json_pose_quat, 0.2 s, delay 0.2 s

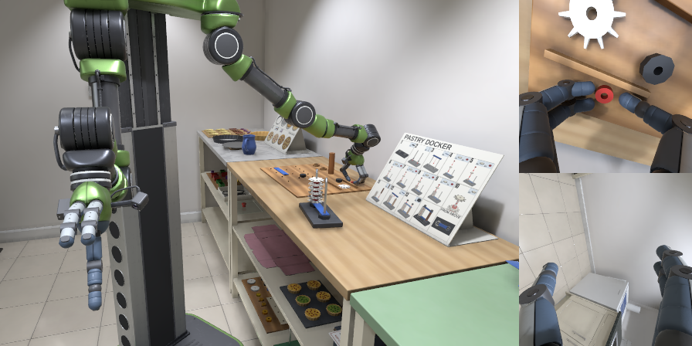R 533 -536 227, 74 -51 -45, 37 -25 89, 126, tips 0 -75 146, 12 74 147, -12 74 147. L 362 762 9, 1 0 -100, -96 29 -1, 28, tips 0 25 130, 12 -21 131, -12 -20 131. Base. Camera 976 -743 482, -58 77 -26, 80 61 1
{"right": {"position": [0.533, -0.536, 0.227], "rotation": [0.464, 0.753, 0.398, 0.243], "gripper": 0.126, "thumb": [0.000, -0.075, 0.146], "index": [0.012, 0.074, 0.147], "middle": [-0.012, 0.074, 0.147]}, "left": {"position": [0.362, 0.762, 0.009], "rotation": [0.004, -0.598, 0.802, -0.005], "gripper": 0.028, "thumb": [0.000, 0.025, 0.130], "index": [0.012, -0.021, 0.131], "middle": [-0.012, -0.020, 0.131]}, "base": [0.000, 0.000, 0.000]}

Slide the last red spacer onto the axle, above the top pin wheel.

{"right": {"position": [0.533, -0.535, 0.227], "rotation": [0.463, 0.754, 0.398, 0.243]}, "left": {"position": [0.363, 0.760, 0.006], "rotation": [0.005, -0.598, 0.801, -0.007], "gripper": 0.018, "thumb": [0.000, 0.020, 0.130], "index": [0.012, -0.016, 0.131], "middle": [-0.012, -0.016, 0.131]}}
